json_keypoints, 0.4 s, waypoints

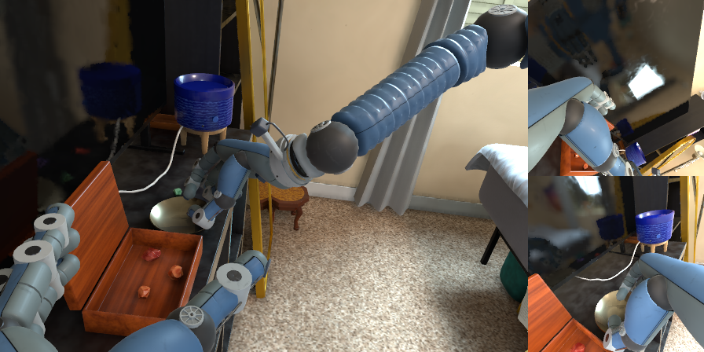R 729 206 57, 27 60 -75, 92 -40 0, 22, tips 30 42 176, 31 109 179, 11 70 120, -19 64 106. L 421 433 269, 63 -78 5, -78 -63 1, 154, tips 26 17 196, 37 -167 199, 7 -168 200, -22 -169 194. Camera 151 555 517, 64 -59 -49, -64 -77 10
{"right": {"points": [696.5, 133.7, 147.2, 709.5, 214.5, 57.0, 747.9, 197.7, 57.2], "thumb": [29.7, 41.7, 176.5], "index": [30.6, 108.7, 178.7], "middle": [11.0, 70.2, 119.6], "ring": [-18.6, 64.2, 106.5]}, "left": {"points": [346.1, 526.7, 262.8, 353.4, 379.0, 270.0, 488.8, 487.5, 267.9], "thumb": [26.4, 17.3, 196.4], "index": [37.1, -167.0, 198.5], "middle": [7.0, -167.6, 199.6], "ring": [-22.1, -168.6, 193.7]}}

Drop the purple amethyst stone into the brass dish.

{"right": {"points": [747.7, 25.8, 144.6, 751.9, 109.3, 56.1, 792.0, 96.6, 56.0], "thumb": [29.8, 42.0, 176.5], "index": [30.5, 108.1, 178.6], "middle": [11.0, 70.3, 119.1], "ring": [-18.7, 64.2, 106.6]}, "left": {"points": [346.2, 526.9, 263.0, 353.7, 379.2, 270.2, 489.0, 487.9, 268.4]}}
